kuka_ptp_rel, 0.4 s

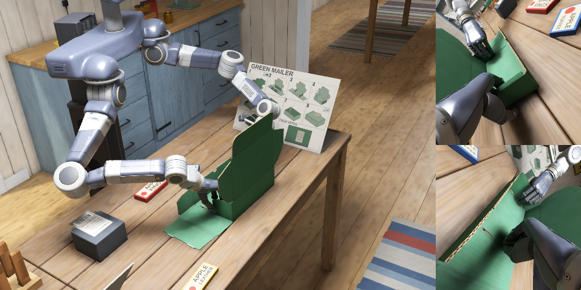R joints 89 55 -101 102 77 -55 -63, 430 -263 26, 25 -10 -96, 39 92 0, 0, tips 15 41 123, 20 52 126, 4 53 124, -12 55 120, -28 54 109. L joints 12 74 -99 55 118 -59 -82, 511 -27 23, 7 0 -100, 35 94 3, 37, tips 15 -21 124, 20 -73 125, 5 -73 125, -13 -73 122, -28 -76 109. Torso joints 536. Base. Camera 799 -1385 959, -25 83 -50, 96 26 -6

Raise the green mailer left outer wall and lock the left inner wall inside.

R: PTP_REL {A1 0.06, A2 0.00, A3 -0.02, A4 0.01, A5 0.02, A6 0.00, A7 -0.05}
L: PTP_REL {A1 -1.45, A2 0.12, A3 0.10, A4 -1.93, A5 0.26, A6 -1.35, A7 0.51}
L: GRIP(35.6)
L: SET_index({index_x 0.3, index_y 1.4, index_z 0.2})
L: SET_middle({middle_x -1.1, middle_y 0.4, middle_z 0.5})
L: SET_little({little_x 0.1, little_y 2.0, little_z 0.0})
